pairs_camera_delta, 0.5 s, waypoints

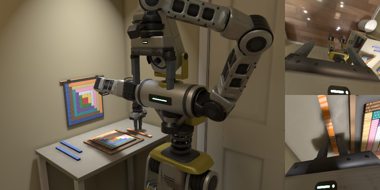R -29 225 1667, 3 97 23, -67 19 -72, 30. L 27 -34 669, 3 97 22, -72 -14 68, 110. Base. Camera 628, -3 -97 -22

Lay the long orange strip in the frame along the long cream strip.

R: position x=-1 y=+14 z=+3 rotation rx=-0.1 ry=-0.1 rz=+0.0 | L: position x=+0 y=+0 z=+0 | base forward=+0 left=+0 turn_left=+0.0
